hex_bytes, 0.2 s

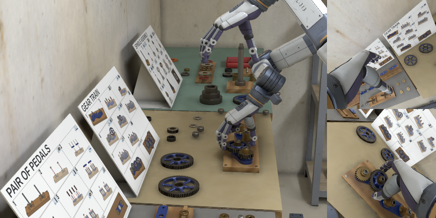R 221 672 1570, 0 100 0, -99 0 -16, 83, tips 15 -2 124, 24 95 126, 6 95 125, -10 40 61, -22 39 56. L 151 310 1244, 0 100 0, 99 0 -14, 96, tips 15 12 123, 21 -106 124, 4 -106 125, -13 -107 122, -28 -104 102. Base. Camera 727, -1 33 94, 100 2 0

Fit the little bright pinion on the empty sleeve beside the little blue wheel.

8018007D980080080023E8008008008008008008008008008017FE813800801812800800800800800800000800800800800800800800800800800800800800800800800800800
